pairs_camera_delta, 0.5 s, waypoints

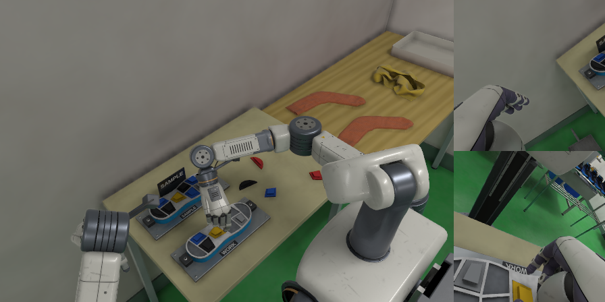R -15 221 1124, 2 77 64, 40 58 -71, 25, tips 16 19 124, 15 74 125, 7 44 74, -10 40 66, -22 39 60. L -257 218 800, 4 73 69, 69 48 -54, 96, tips 15 12 123, 21 -106 124, 4 -106 125, -13 -107 122, -28 -104 102. Camera 1010, -4 -73 -68

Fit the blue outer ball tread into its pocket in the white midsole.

R: position x=+64 y=-99 z=+101 rotation rx=+1.8 ry=+25.3 rz=+29.9 grip=-1 thumb thumb_x=-1 thumb_y=+1 thumb_z=+0 index index_x=+0 index_y=+0 index_z=+0 middle middle_x=+0 middle_y=+0 middle_z=+0 ring ring_x=+0 ring_y=+0 ring_z=+0 little little_x=+0 little_y=+0 little_z=+0 | L: position x=+0 y=+1 z=+0 rotation rx=-0.1 ry=+0.0 rz=+0.0
